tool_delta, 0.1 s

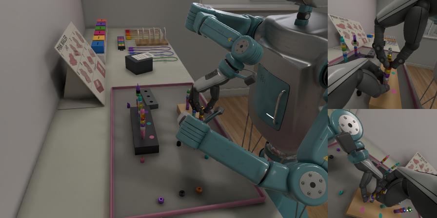R 136 411 648, 1 100 0, -100 1 9, 6, tips 14 35 124, 23 51 124, 7 62 126. L 134 483 647, 57 67 47, 63 1 -77, 6, tips 16 -36 123, 24 -56 126, 9 -58 125. Base. Camera 547, 1 54 84, 100 -3 0

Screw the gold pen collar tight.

R500500500500500449503t501499500i500502501m500500500 L501500500500500500494t505478491i496514494m496515493 B500500500
